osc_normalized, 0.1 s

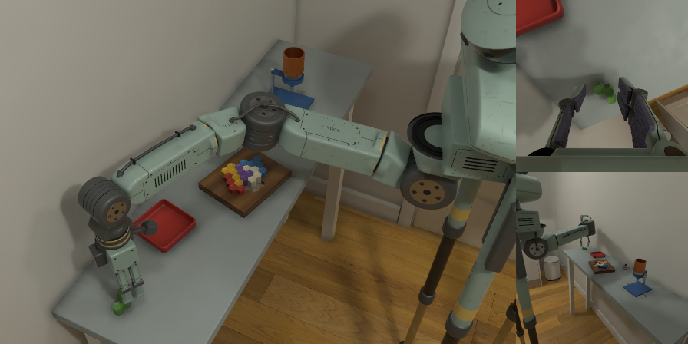R 805 267 59, 0 0 -100, -70 72 -1, 53. Base. Camera 410 905 1091, 13 -69 -71, -98 -19 0

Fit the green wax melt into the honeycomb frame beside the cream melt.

[-0.014, 0.009, -0.025, 0.000, 0.000, 0.000, 0.11, 0.000, 0.000, 0.000]
